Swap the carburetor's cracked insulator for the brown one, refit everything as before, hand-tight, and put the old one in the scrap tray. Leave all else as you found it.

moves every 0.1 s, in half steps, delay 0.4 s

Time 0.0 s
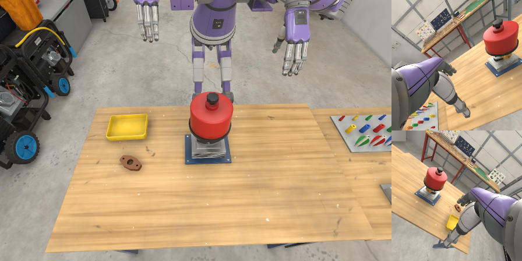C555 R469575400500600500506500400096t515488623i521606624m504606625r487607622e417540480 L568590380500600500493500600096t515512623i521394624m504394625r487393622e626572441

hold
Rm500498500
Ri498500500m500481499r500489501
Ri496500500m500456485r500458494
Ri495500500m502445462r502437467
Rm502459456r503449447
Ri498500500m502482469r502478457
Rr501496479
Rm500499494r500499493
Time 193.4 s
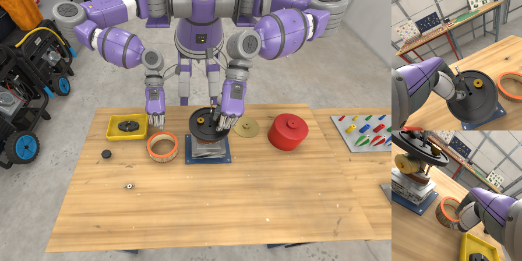C555 R470640354501599483504483402012t515528625i515566625m507544574r490541566e399577411 L518615336479598499496500600015t521475625i515435625m506457574r490460566e596565398

L454500506e466492478
L448498500e464496476
L452500488t501501500e462498476
L476500460i502510498
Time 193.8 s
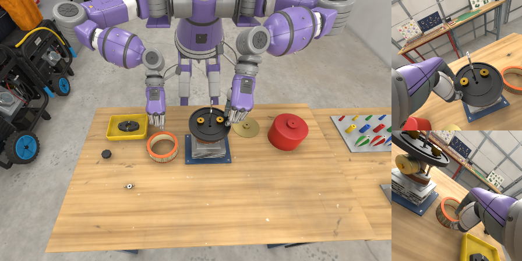C555 R471640354501599483504483402012t515528625i515566625m507544574r490541566e399577410 L525615343479598498496501600011t513471624i515434625m506457574r490460566e602565402

L506500450
L532502470i500501500
L544500494
L554500502i499499501
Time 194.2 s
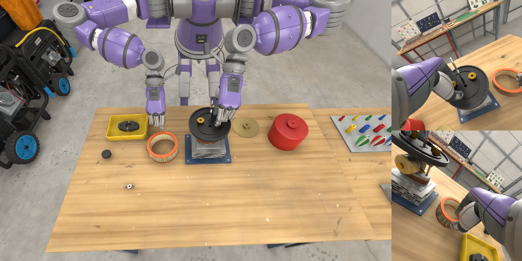C555 R471640354501599483504483402012t515528625i515566625m507544574r490541566e399577410 L517615343479598499496500600015t515472624i514427626m506457574r490460566e595564398

L550500498t491496499
L532500494t490490499
Lt495492499
Lt500498500
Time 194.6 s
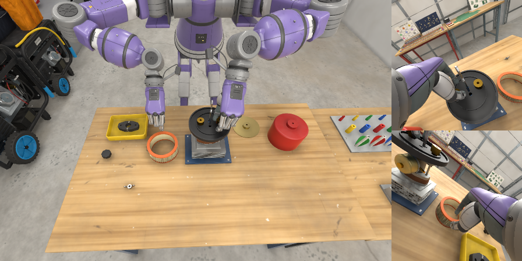C555 R470640354501599483504483402012t515528625i515566625m507544574r490541566e399577411 L519615337479598499496500600016t522476625i515434625m506457574r490460566e596565398

Lt502501500
hold
L500502506i500499499
L498502532e508492508
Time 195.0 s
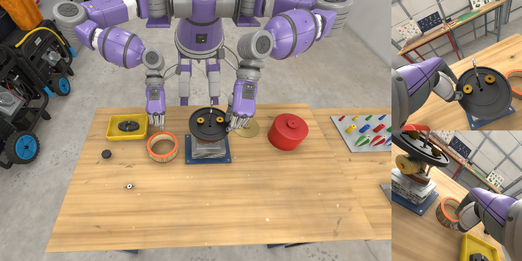C555 R471640354501599483504483402012t515528625i515566625m507544574r490541566e399577410 L526615336479598499496500600011t513472624i515435626m506457574r490460566e600566401

L494502554e516488514
L478500542
L462498514
L452502500i500500501
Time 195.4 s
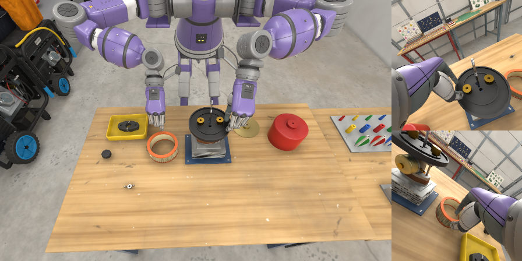C555 R471640354501599483504483402012t515528625i515566625m507544574r490541566e399577410 L526615337479598499496501600012t515472624i515434625m506456574r490460566e600566401

L444502496i501504500
L462502474i502510499
L490500450i501510499
L522500456i500502500
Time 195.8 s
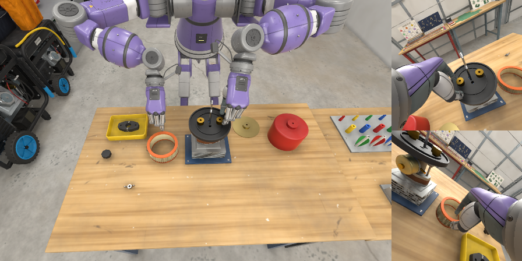C555 R471639354501599483504483402012t515528625i515566625m507544574r490541566e399577410 L523615344480598498495501600014t515472624i514430625m506456574r490460566e600564401

L540500482i499499500e524502514
L550498500e538496524
L554500504
L538500526500500500500t491493499
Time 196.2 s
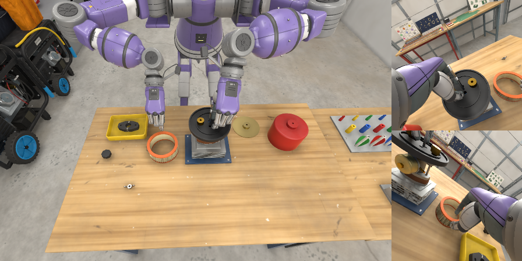C555 R470640354501599483504483402012t515528625i515566625m507544574r490541566e399577411 L516615337480598499496500600012t515473624i516435625m506457574r490460566e593565396

L512502548t494490498
L480498542t499497499
L460498516t501501500
L450500500e462490476
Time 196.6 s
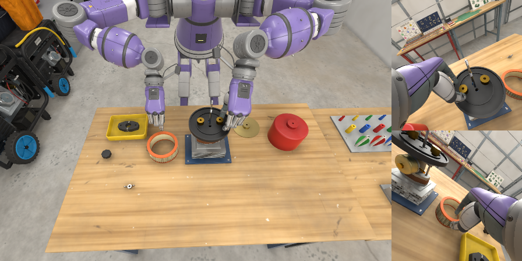C555 R470639354501599483504483402012t515528625i515566625m507544574r490541566e399577411 L525615338479598499496500600016t516477625i515434625m506456574r490460566e599565400

L446502496
L462502474i502510499
L490500450i501509499
L522500458i500502500
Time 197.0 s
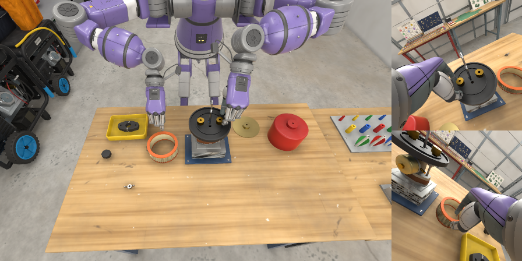C555 R471640354501599483504483402012t515528625i515566625m507544574r490541566e399577410 L522615343479598498495500600015t514472624i514427626m506456574r490460566e600565401

L540502486
L548500500
L552500504i500499500e536496524
L538500526t492492499
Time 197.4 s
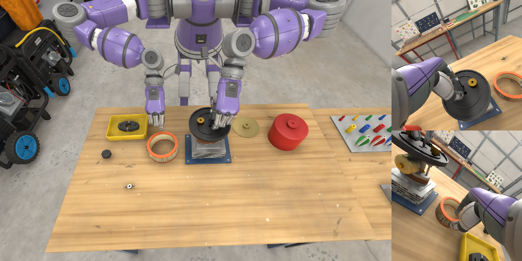C555 R470639354501599483504483402012t515528625i515566625m507544574r490541566e399577411 L516615337479598499496500600012t515473624i515435625m506457574r490460566e593565396

L514500548t493490498
L480500542t499497500
L460498514t501501500
L450502500
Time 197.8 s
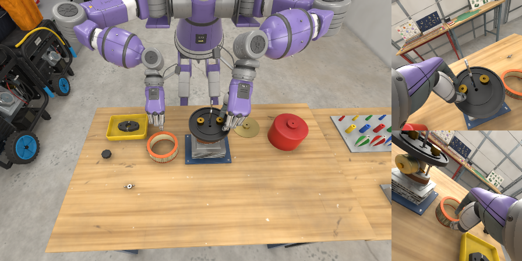C555 R470639354501599483504483402012t515528625i515566625m507544574r490541566e399577411 L525615338479598499496500600017t517477625i515434625m506457574r490460566e599566400

L446502500
L458502492i502509499
R498502500 L488500478i501509498e482498490
R500520488498500500500 L518500478i500502499e506498504
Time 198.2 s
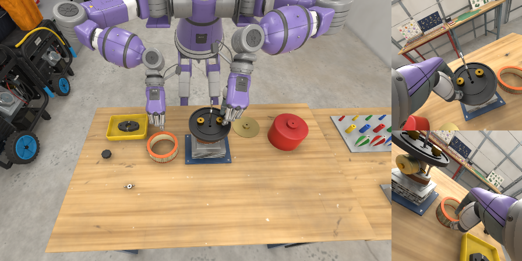C555 R471640354501599483504483402012t515528625i515566625m507544574r490541566e399577410 L522615343480598499495500600015t514472624i514428626m506456574r490460566e600565401

R500538478 L532500490500492500500i499500500e516498510
R500544482 L526500500500456500500e490492496
R500538492 L512500504500422500500e454482478
R500524498 L502498504498436500500
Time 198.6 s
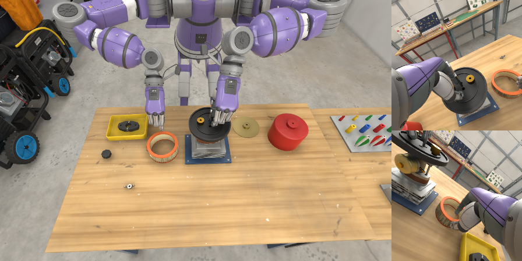C555 R470640354501599483504483402012t515528625i515566625m507544574r490541566e399577411 L516615341479598499496500600012t515473624i516435625m506457574r490460566e594565397

hold
hold
hold
R498500500 Lt500498500i500502500
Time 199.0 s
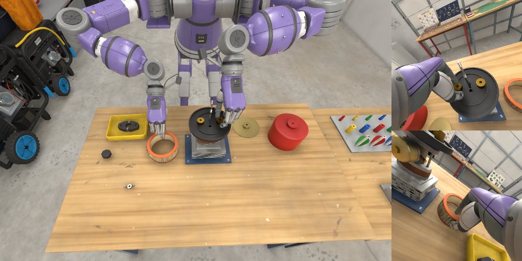C555 R471648351501598482504482402012t515528625i515566625m507544574r490541566e401581409 L520615340480598492463500593012t515473624i515434625m506457574r490460566e592563396

Lt500496500i500505500
Lt500496500
L500500500500498500500t500496500i501505500
Lt501496499i501505499
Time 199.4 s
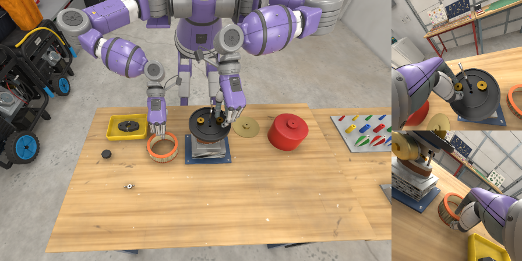C555 R471649351501598482504482402012t515528625i515566625m507544574r490541566e401581408 L520615340481598491458500591012t515473624i515434625m506457574r490460566e590562395

Lt501487496i502513495m500500497r500500498
Lt502479493i503521492r500500497
Lt502478492i504521491m500500497
L500500500500504500500t502478492i504522491m500500497r500500497
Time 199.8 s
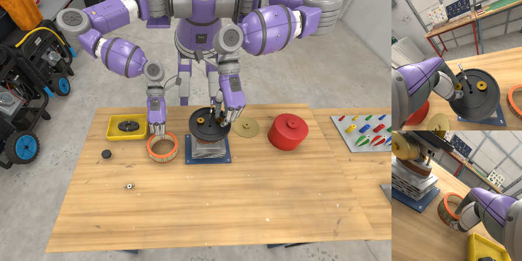C555 R470649351501598482504482402012t515528625i515566625m507544574r490541566e401581408 L520615340481598491457500590009t515470625i515437626m506457574r490460566e589562395

L500500498500524500500m500500497r500500497
L500500498500544500500m500500497
L500500498500542500500m500500497r500500497
L500500500500530500500
L498500500500522500500t499478492m500500497r500499497
L500500500500500500500
